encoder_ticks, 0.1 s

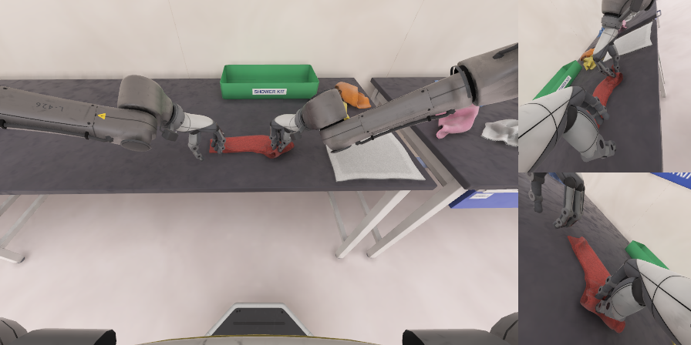R joints 100 55 -117 117 33 -27 84, 638 -66 38, 7 5 -100, 77 63 9, 2, tips 17 41 135, 27 57 136, 5 59 135, -12 53 132. L joints 93 73 -101 131 62 -34 45, 569 150 73, 0 0 -100, -67 74 0, 40, tips 14 -23 134, 25 -79 135, 6 -79 135, -11 -79 132. Torso joints 585. Base. Head 0 49. Camera 134 0 481, 66 0 -75, 0 -100 0
3181,2675,715,3375,2419,1740,3005,2,17,41,135,27,57,136,5,59,135,-12,53,132,3101,2880,895,3538,2751,1657,2559,40,14,-23,134,25,-79,135,6,-79,135,-11,-79,132,585,0,0,2048,2049,2602

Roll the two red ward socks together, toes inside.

3348,2591,565,3341,2668,1855,2884,0,23,85,110,19,32,123,5,46,128,-12,52,132,3100,2881,895,3538,2751,1657,2559,40,14,-22,134,25,-79,135,6,-79,135,-11,-80,132,585,0,0,2048,2049,2602
